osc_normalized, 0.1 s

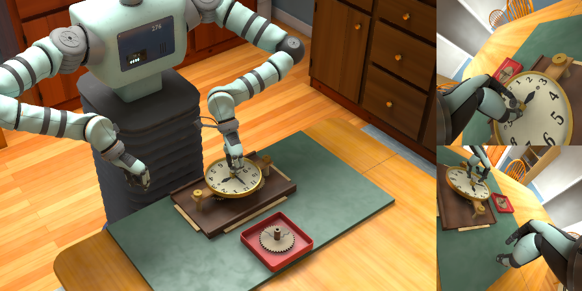R 373 -221 187, 0 1 -100, 87 50 0, 15, tips 13 20 105, 12 58 106, 5 36 62. L 416 69 125, -1 0 -100, -99 13 1, 16, tips 13 -19 105, 13 -59 106, 5 -36 62. Base. Camera 1453 -682 1264, -64 43 -63, 58 81 -3

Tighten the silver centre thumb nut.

[0.001, -0.004, -0.001, 0.000, 0.000, 0.000, 0.63, 0.000, 0.000, 0.000, 0.000, 0.000, 0.000, 0.000, 0.000, 0.000, -0.001, 0.000, 0.006, -0.002, 0.001, 0.065, 0.60, 0.000, 0.000, 0.000, 0.000, 0.000, 0.000, 0.000, 0.000, 0.000, 0.000, 0.000, 0.000]
